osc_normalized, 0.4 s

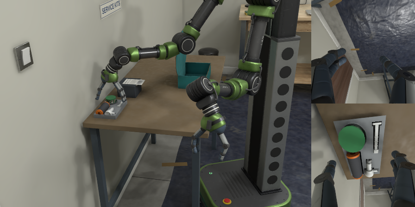R 723 -107 868, 6 13 -99, -90 43 0, 126, tips 0 -76 146, 12 74 147, -12 74 147. L 421 550 894, 18 13 -98, -70 71 -3, 79, tips 0 48 146, 12 -48 147, -12 -48 147. Base. Camera 788 1547 1596, -16 -89 -43, -98 20 -4

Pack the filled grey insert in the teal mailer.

[0.004, 0.020, -0.187, -0.002, 0.001, 0.016, -1.00, 0.000, 0.021, 0.000, 0.000, -0.016, 0.001, 0.000, -0.017, 0.004, 0.000, 0.000, 0.000, 0.000, 0.000, 0.000, -0.26, 0.000, 0.000, 0.000, 0.000, 0.000, 0.000, 0.000, 0.000, 0.000, 0.000, 0.000, 0.000]
